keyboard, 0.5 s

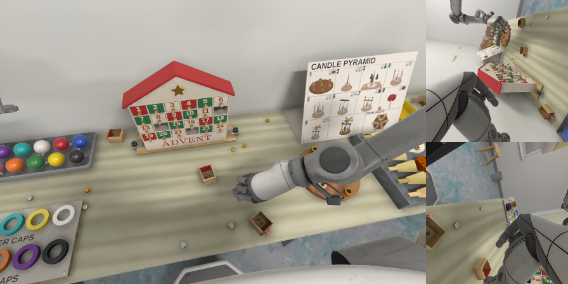R 95 519 245, -30 81 51, -86 0 -50, 38, tips 12 13 134, 16 88 135, 7 47 80, -11 44 71. L -478 319 328, -2 72 69, -100 3 -6, 34, tips 13 -16 134, 16 -85 136, 7 -47 80, -11 -43 71. Base. Camera 660, 0 80 60, 100 0 0

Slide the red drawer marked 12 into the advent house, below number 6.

R> d52 f18 s69 k1 q8 l1 L> d1
